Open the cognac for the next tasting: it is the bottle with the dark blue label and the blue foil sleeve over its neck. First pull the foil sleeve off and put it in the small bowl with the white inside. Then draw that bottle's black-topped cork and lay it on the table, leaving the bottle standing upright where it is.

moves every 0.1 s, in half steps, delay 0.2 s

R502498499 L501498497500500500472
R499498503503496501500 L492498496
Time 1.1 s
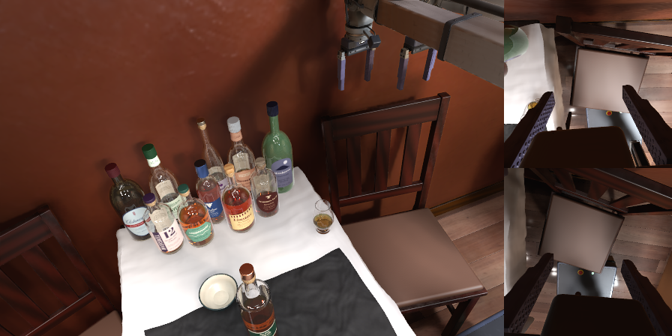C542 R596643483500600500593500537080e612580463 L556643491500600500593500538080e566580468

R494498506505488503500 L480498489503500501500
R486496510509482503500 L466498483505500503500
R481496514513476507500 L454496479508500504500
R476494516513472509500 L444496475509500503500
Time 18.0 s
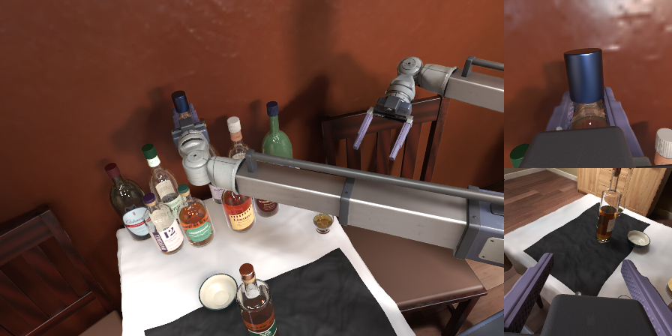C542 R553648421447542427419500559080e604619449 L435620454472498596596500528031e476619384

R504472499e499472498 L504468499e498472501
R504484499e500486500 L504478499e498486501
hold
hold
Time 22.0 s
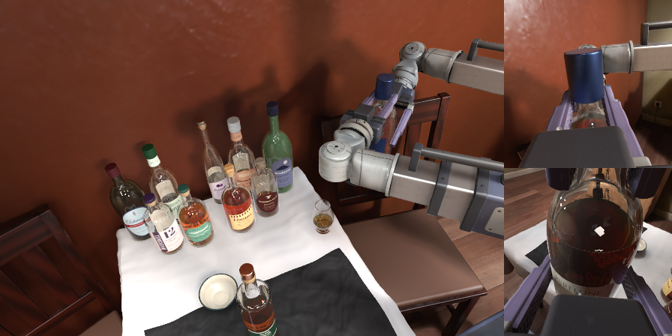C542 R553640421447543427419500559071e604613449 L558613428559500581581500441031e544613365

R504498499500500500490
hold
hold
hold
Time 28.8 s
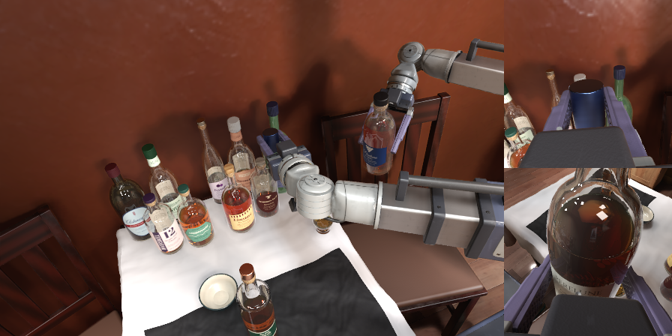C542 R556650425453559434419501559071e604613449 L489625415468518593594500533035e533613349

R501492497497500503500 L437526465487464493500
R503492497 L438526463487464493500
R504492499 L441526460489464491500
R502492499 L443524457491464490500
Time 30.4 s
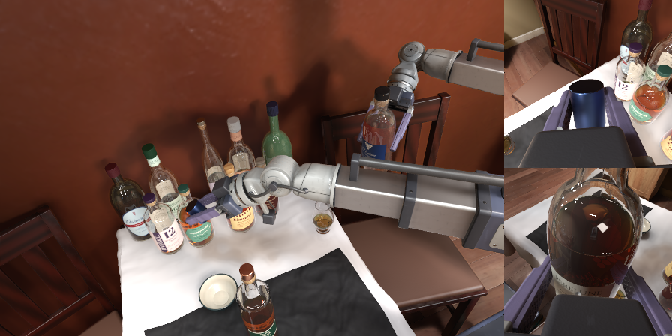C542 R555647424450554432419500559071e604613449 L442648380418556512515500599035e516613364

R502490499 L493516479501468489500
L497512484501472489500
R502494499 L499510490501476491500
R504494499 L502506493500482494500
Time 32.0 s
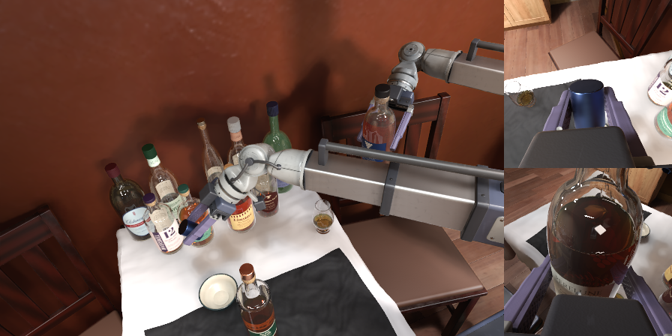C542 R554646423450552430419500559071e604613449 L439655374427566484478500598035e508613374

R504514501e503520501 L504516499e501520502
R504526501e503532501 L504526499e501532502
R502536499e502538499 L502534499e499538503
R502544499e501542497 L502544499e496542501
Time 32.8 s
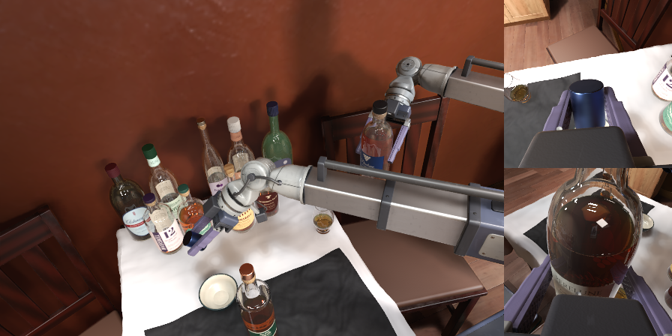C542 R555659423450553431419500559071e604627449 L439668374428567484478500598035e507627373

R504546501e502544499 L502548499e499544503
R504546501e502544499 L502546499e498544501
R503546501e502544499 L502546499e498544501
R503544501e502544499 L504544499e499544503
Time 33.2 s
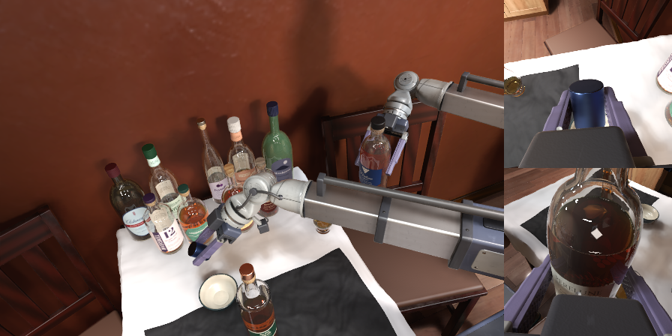C542 R555668423450553431419500559071e604634448 L439677374428568484478500598035e507634374

R504544501e502544499 L504546499e499544503
R504544501e504544499 L502544499e499544503
R504546501e502544499 L502546499e497544503
R503546501e502544499 L503546501e499544503
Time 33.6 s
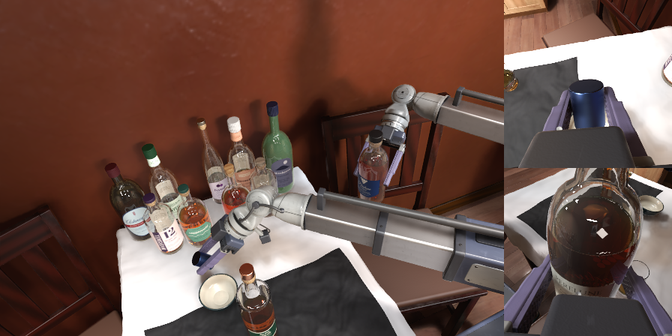C542 R555679423450553431419500559071e604647449 L439688374428567484478500598035e507647373

R504544499e502544499 L504546499e499544503
R504544499e502544499 L504546499e499544503
R504546499e502544499 L502546499e498544501
R503546501e502544499 L502546499e497544503
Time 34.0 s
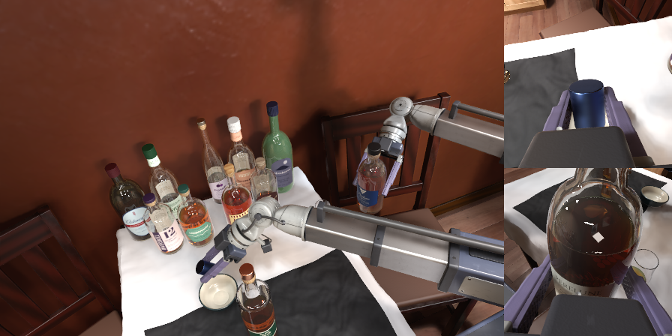C542 R555689423450553431419500559071e604657449 L439698374428567484478500598035e507657373

R503546501e502544499 L502546499e499544503
R503542501e503544501 L502542499e501544502
R504532501e505544503 L502534499e505544503
R504522501e505532503 L504522501e505532503
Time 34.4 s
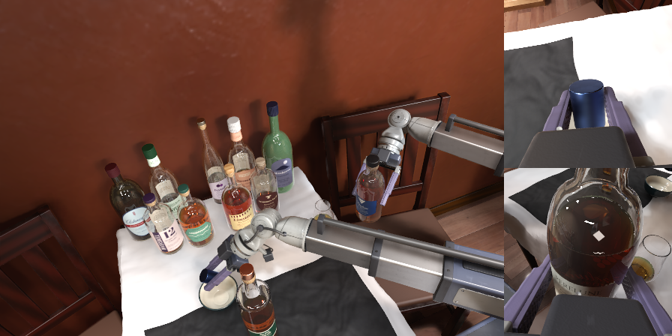C542 R554699423450553431419500559071e604667449 L439708374428567484478500598035e507667374

R504510501e503516501 L504510499e503516501
hold
hold
hold
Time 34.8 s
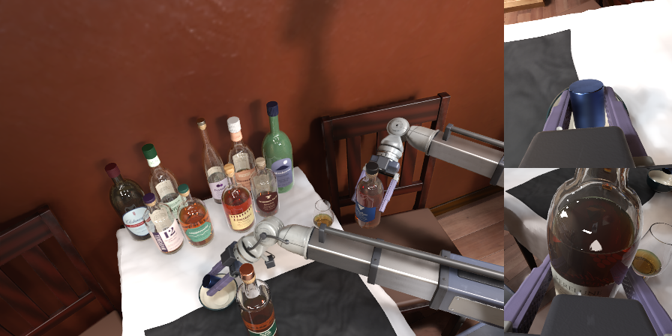C542 R555704423450551430419500559071e604671449 L439713374427566484478500598035e508671374

hold
L504506499500500494500
L506520500502500485500
L509530501506500477500
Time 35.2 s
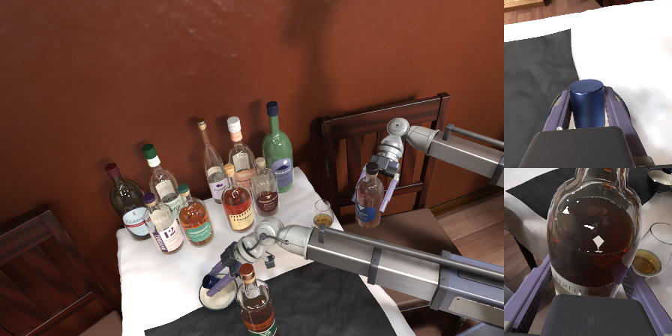C542 R555704423450551430419500559071e604671449 L439713374427566484478500598035e507671374

L511536501507500475500
L510532499507500475500
L508526500504500478500
L506516500503500482500
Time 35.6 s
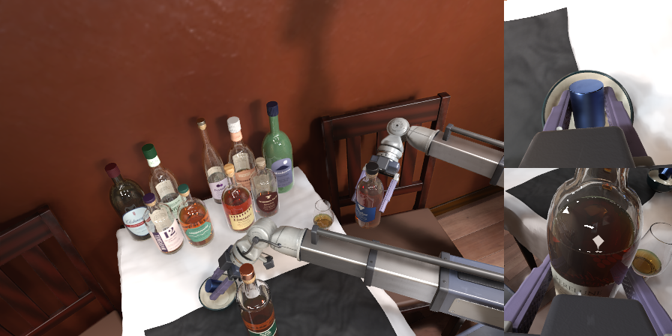C542 R555704423450552430419500559071e604671449 L441720374439578486478500598035e501671372

L506510500503500489510
hold
hold
L502496499
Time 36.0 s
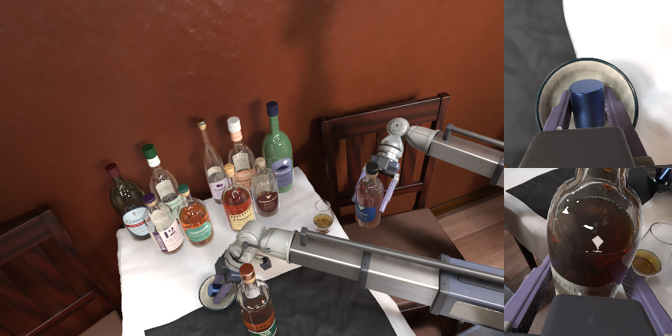C542 R555704423450552430419500559071e604671449 L442725374448585488478500598035e497671372

hold
hold
hold
hold
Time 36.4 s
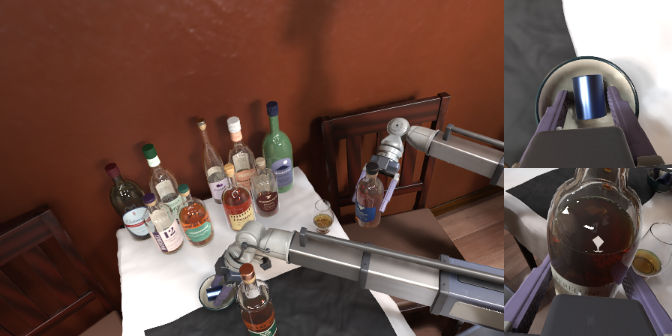C542 R555704423450551430419500559071e604671449 L442725374448585488478500598045e497671372

L500486500498500507500
L497476499496500516500
L496464499494500523500
L496456499494500529500
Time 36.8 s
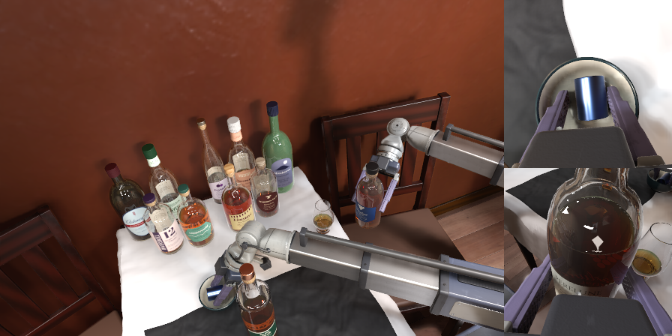C542 R555704423450552430419500559071e604671449 L441723374445583487478501598045e500671372

L500446500494504533500
L504440501494506533500
L509440508494512533500
L513444515495520531500
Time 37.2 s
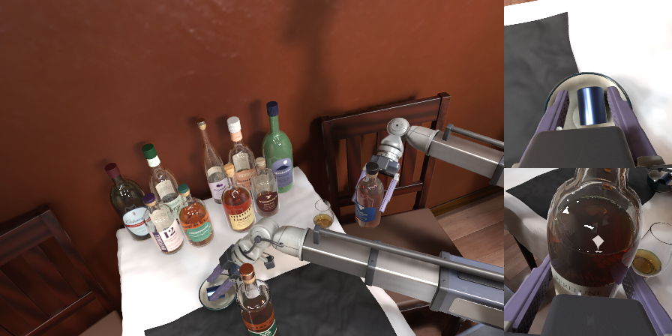C542 R555704423450551430419500559071e604671449 L440714374429568485480500598045e510671373

L517452522499526523500
L520464530499530517511
L521474533499534511500
L521482535500536508500
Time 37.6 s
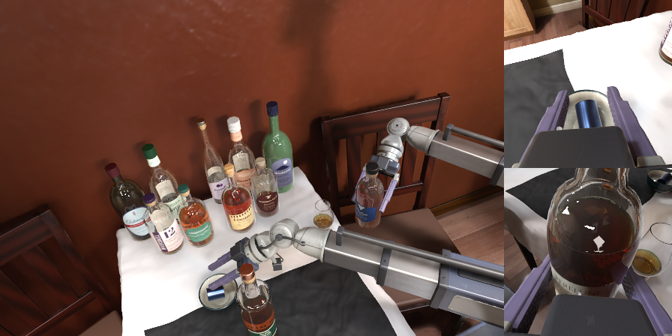C542 R555704423450551430419500559071e604671449 L443704378415552496495500600045e520671369

L526484536502536506500
L530486537502536506500
L537488537501538504500
L538488536501538504500
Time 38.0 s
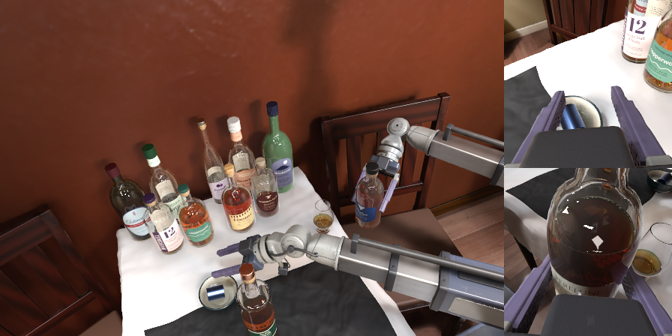C542 R555704423450552430419500559071e604671449 L448701386414548519522500598056e525671363

L543486537501536504500
L545486536504536505500
L549484535504538505500
L553482536504538505500
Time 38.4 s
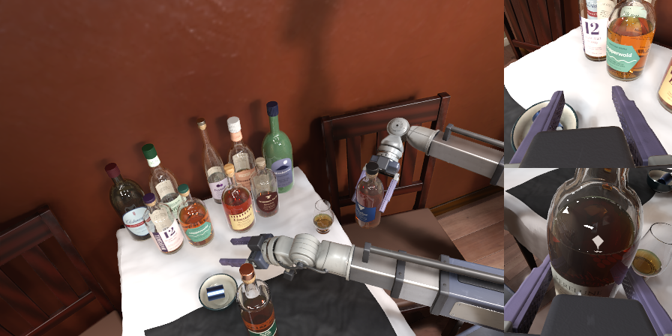C542 R555704423450551430419500559071e604671449 L456699394421545542547500588056e529671357

L557480537506536506500
L557476537507536508500
L559474536509536508500
L563472535509536508500
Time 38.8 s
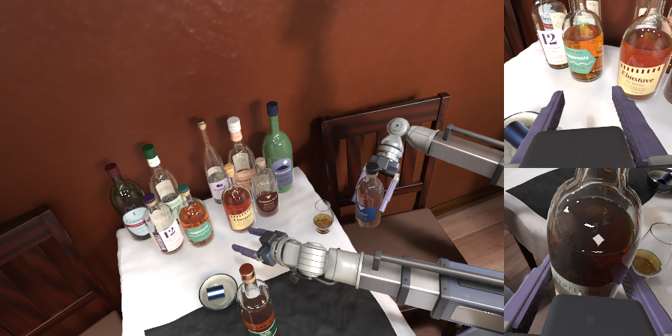C542 R555704423450551430419500559071e604671449 L466697400432540561566500575056e532671354

L565468534511536507500
L567466534513536509500
L566466532513534507500
L567466527513534507500
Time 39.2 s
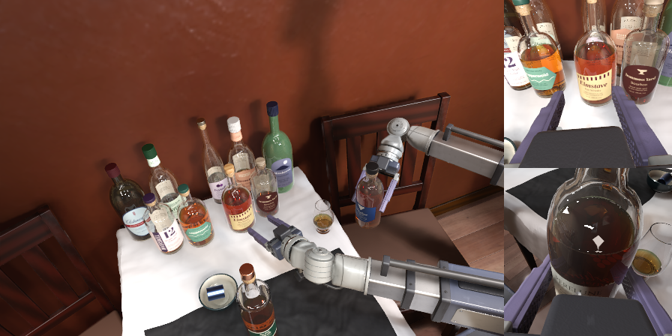C542 R555704423450551430419500559071e604671449 L480691409451531581585500552056e535671350

L568466525513534507500
L570466522514534504500
L571466520513534502500
L570468516513534502500
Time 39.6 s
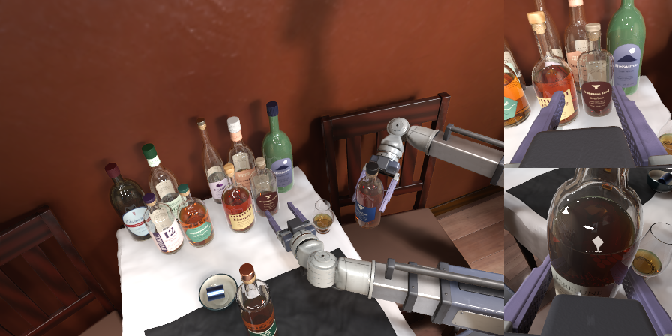C542 R555704423450552430419500559071e604671449 L495684415472521594596500529056e536671349

R502496499501500502500 L571468514513536502500
L572468509513536500500
L572470503513534500500
L573470498513534500500
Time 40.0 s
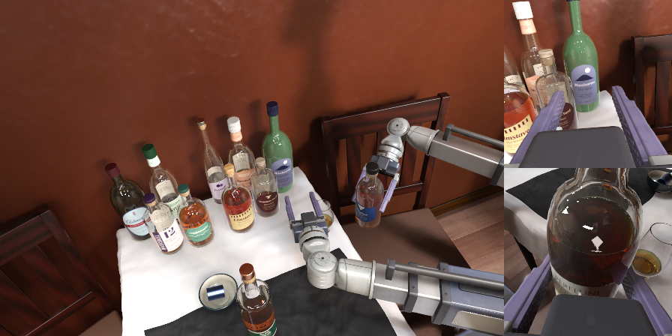C542 R555704423450552431419500559071e604671449 L510678418497511599600500503056e536671349

L572472495512536498500
L571472493511536496500
R503496501 L570472489511536496500
L571472486511536496500
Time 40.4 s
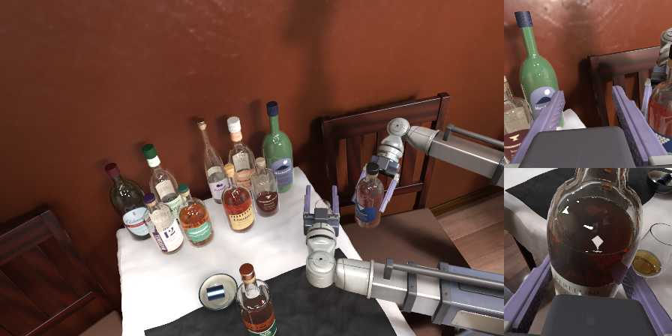C542 R555704423450552431419500559071e604671449 L523673418519503598598500481056e535671349

L573472486511536496500
L574474490509534495500
L574478509507530496500
L572482528505522496500
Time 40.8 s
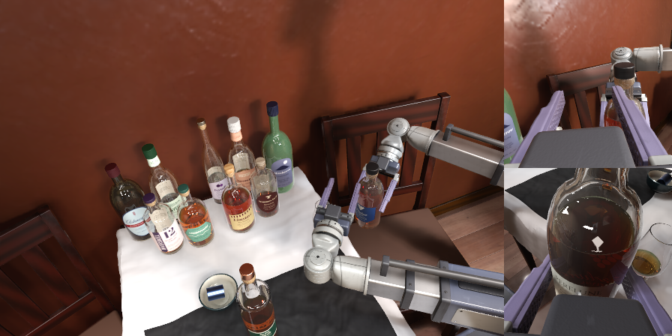C542 R554704423450552431419500559071e604671449 L540667415547494588588500453056e535671352

L559488542504512499500
L545494545
L531496539
L523498528
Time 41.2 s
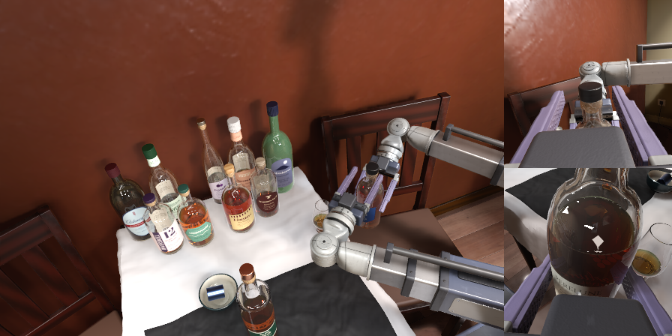C542 R555704423450552431419500559071e604671449 L553665422558489581581500442056e541671361

L513498515
hold
hold
hold
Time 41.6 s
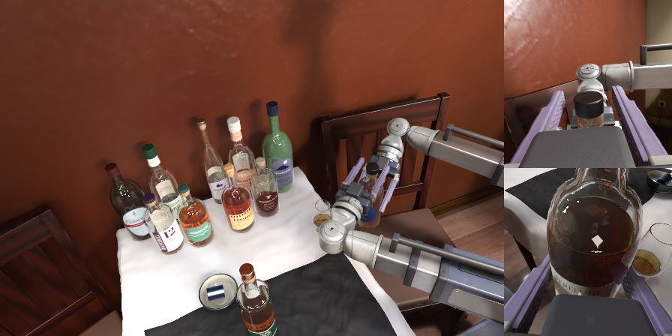C542 R555704423450552431419500559071e604671449 L557665427558489581581500442056e543671365

hold
hold
hold
hold
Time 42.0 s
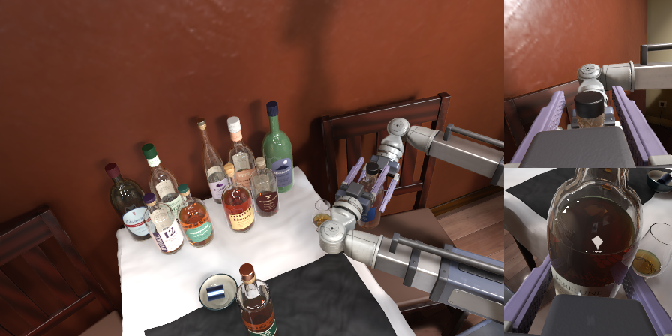C542 R555704423450552431419500559071e604671449 L557665427558489581581500442056e543671364

L502496499500500500460
L502496499500500500460
L502498499500500500460
hold
L502498499500500500460
L502496499500500500460
L502496499500500500465
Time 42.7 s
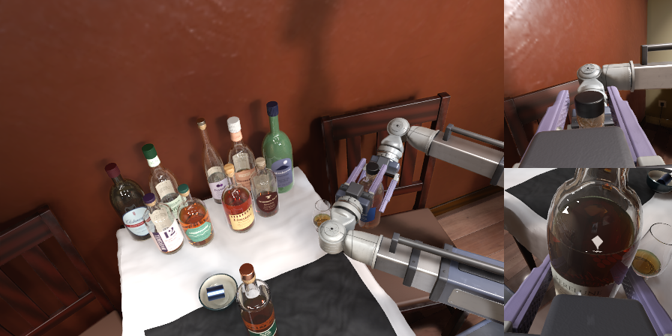C542 R555704423450552431419500559071e604671449 L557665427558489581581500442035e543671364

hold
R504498501
R505500503502500499500 L501492497502500499500
R508506504504500499500 L499486496506500498500
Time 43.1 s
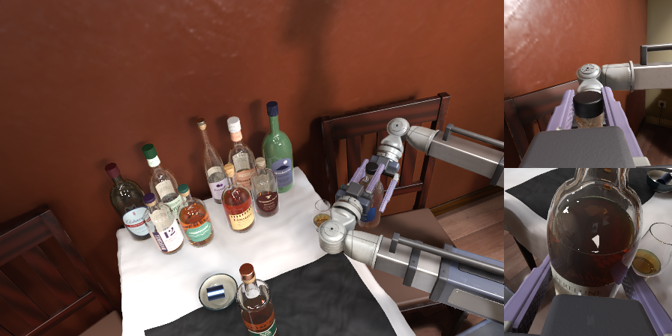C542 R554704423450552431419500559071e604671449 L557665427558489581581499442030e543671364

R508508506506500498500 L499484496505500496500
R508506506504500499500 L499484496505500496500
R506504506504500499500 L499484496505500496500
R506504505503500497500 L501486496
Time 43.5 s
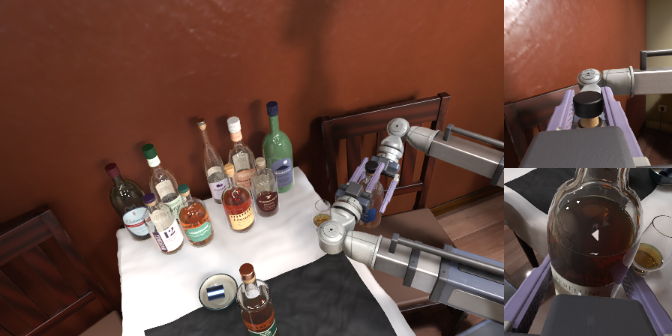C542 R556706424451555433419500559071e604671449 L556662426558485580581500442030e543671364

R506502505 L501488496504500499500
R505500503502500499500
hold
hold
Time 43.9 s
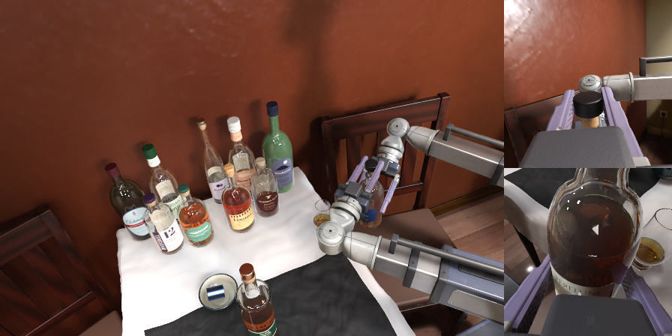C542 R556707425452557434419500559071e604671449 L556661426557482580581500442030e543671364

hold
L490496482
L474498462
L456502451498496501500
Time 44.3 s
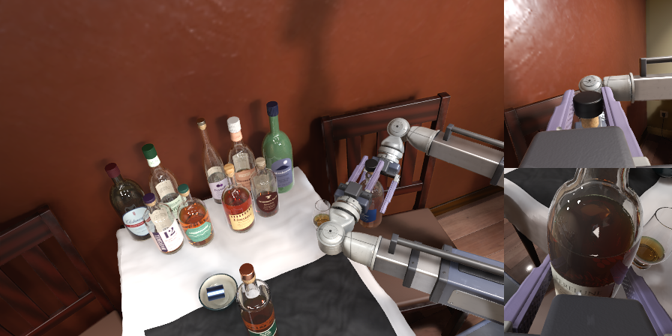C542 R556707425452558434419500559071e604671449 L555660424557482580581500442030e542671363

L445508456497490503500
L438518488492480507500
L436530522488472508500
R502494499 L432536536483468507500
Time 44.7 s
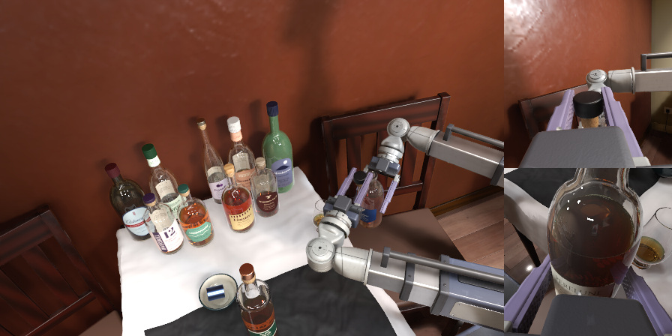C542 R556707425452558434419500559071e604671449 L543663417551486585586500448030e535671355

R502492499498500501500 L427540533481468508500
R499490498496500501500 L422544526480470508500
R499490498497500503500 L420548520477472507500
R499490498 L421554514475472506500
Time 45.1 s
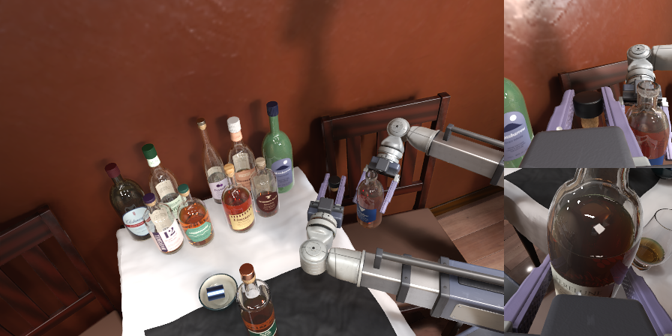C542 R556707425452557433419501559071e604671449 L527672424531501595595500469030e531671355

R501490496497500503500 L423558509473474506500
R501488496497500503500 L426560504470476505500
R501488496497500503500 L429562501470478503500
R499488498497500503500 L434562497468478504500
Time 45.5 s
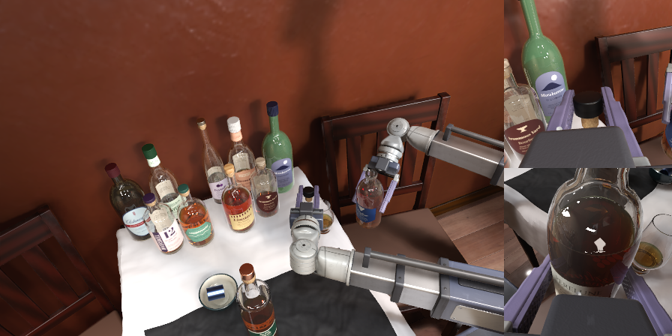C542 R555706424451555432419500559071e604671449 L512683426514518597599499486030e527671356

R499488498497500503500 L441564493468480504500
R499488498497500503500 L447562491467482502500
R501488496497500503500 L453562489466484500500
R501488496496500501500 L458562486466484498500
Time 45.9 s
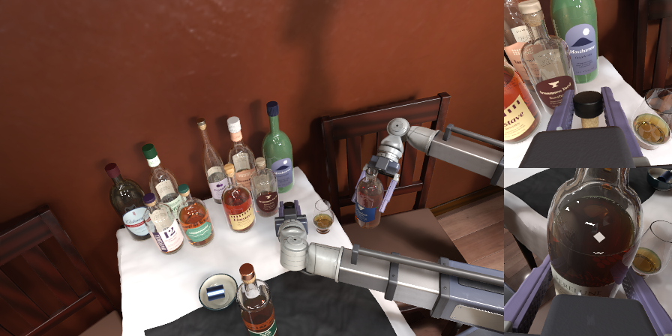C542 R555704423450552431419500559071e604671449 L497697425499540592600500501030e522671359

R501488497496500501500 L464558484465486496500
R499488498497500503500 L467556483465488496500
R499488498497500503500 L474556483463490497500
R499488496497500503500 L482554483463490495500
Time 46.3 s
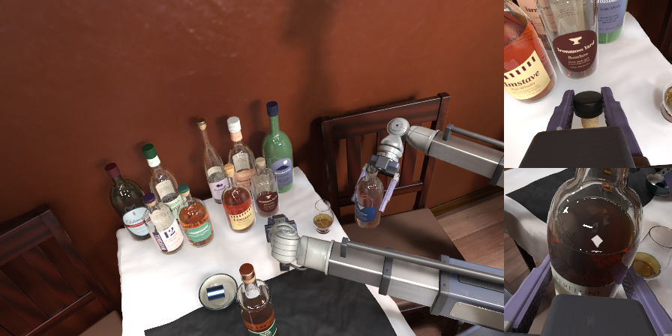C542 R554702422449549430419500559071e604671449 L487712422490564576599499513030e516671365

R501488497497500503500 L486548481465492494500
R501488497497500503500 L492542481465494494500
R501488497497500503500 L497538484467496494500
R501488497497500503500 L500528487471498494500
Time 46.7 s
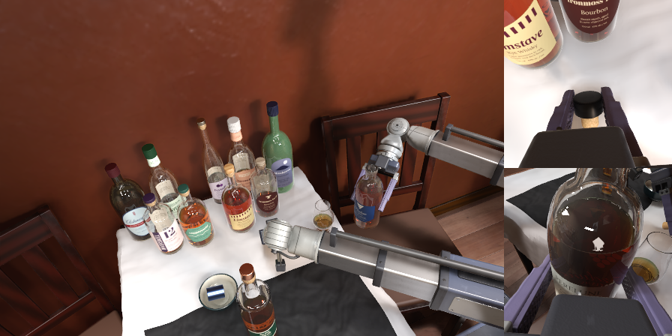C542 R553701422448547429419500559071e604671449 L483723418490583556598500519030e513671373

R501490497 L503520489476498497500
R502492499 L504512492482500497500
R502492499498500501500 L505506494489500497520
L503502497493500498500
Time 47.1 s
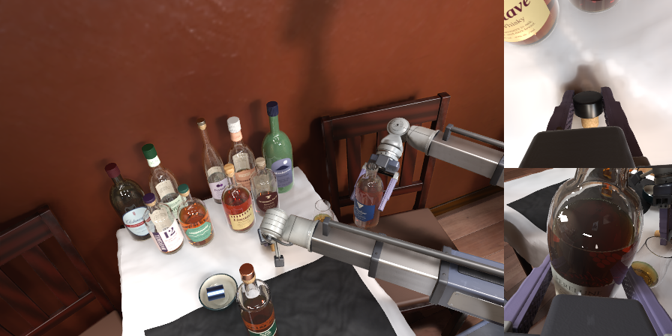C542 R553700421448545428419500559071e604671449 L483729416492591540598500520030e511671379

hold
hold
hold
hold
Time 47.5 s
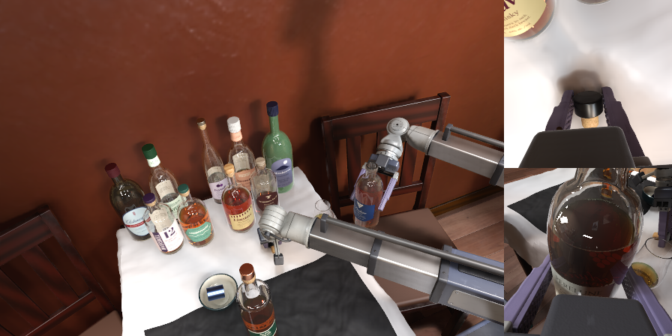C542 R553699421448545428419501559071e604671449 L483729416493593537598500520041e510671381

hold
hold
L501490502507500502504
L500482506516500504500
